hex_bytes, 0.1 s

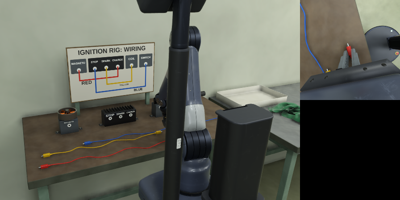R 144 664 1208, 31 94 14, 40 0 -92, 12. Base. Camera 688, 1 37 93, 100 -2 0

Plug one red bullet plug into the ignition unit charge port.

8157CC763837802765FFF800800800
